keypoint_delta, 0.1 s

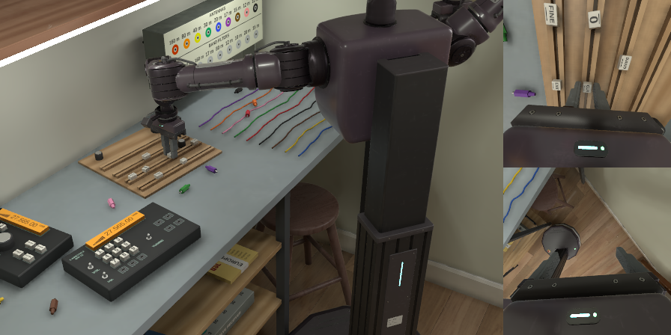R 586 709 1843, 0 100 0, 95 0 31, 110. L -281 1003 1696, 0 100 -1, -77 0 64, 23. Base. Camera 1038, -1 53 85, 100 3 0

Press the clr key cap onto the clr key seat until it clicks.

R500500500 L500500500518500485482500515 B500500500
